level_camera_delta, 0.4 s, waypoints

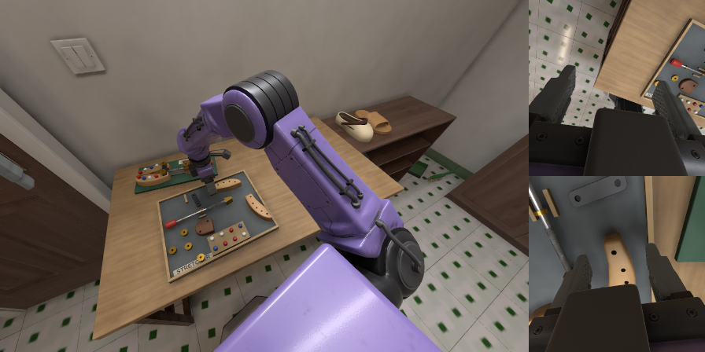R -212 536 428, 0 100 0, -46 0 89, 66. L -533 281 198, 0 100 0, 78 0 63, 94. Base. Head -39 49. Camera 598, 0 75 66, 100 0 0

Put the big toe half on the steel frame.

R500526500500500500475 L500500500 B500500500 E500500
